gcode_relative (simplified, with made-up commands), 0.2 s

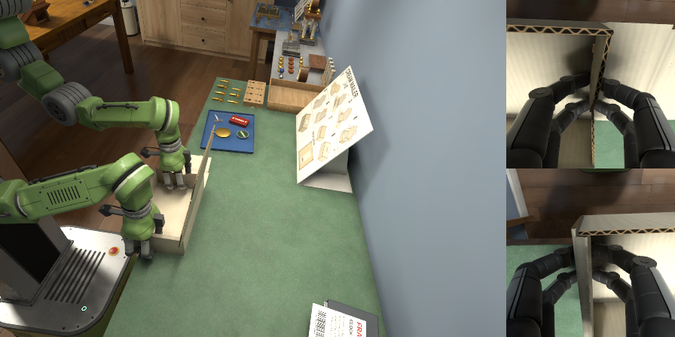R 488 -110 840, 0 0 -100, 0 100 0, 9, tips 18 -17 144, 18 8 142, -18 8 142, -18 -16 144. L 509 105 841, 12 0 -99, -2 100 0, 2, tips 18 10 145, 18 -8 146, -18 -6 145, -18 11 145. Base. Camera 716 -443 1495, 1 71 -70, 99 10 12

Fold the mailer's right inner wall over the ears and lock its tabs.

T1 G91 G1 X0.0 Y0.0 Z0.0 A0.0 B0.0 C0.0 S31.6
T1 M100 (thumb) 0.0 -9.3 2.0
T1 M100 (index) 0.0 18.2 3.6
T1 M100 (middle) 0.0 18.1 3.6
T1 M100 (ring) 0.0 -9.4 1.1
T2 G91 G1 X0.0 Y0.0 Z0.0 A0.0 B0.0 C0.0 S25.7
T2 M100 (thumb) 1.0 14.4 0.9
T2 M100 (index) 0.0 -15.1 -0.1
T2 M100 (middle) 0.0 -17.4 0.3
T2 M100 (ring) 0.0 13.9 1.7
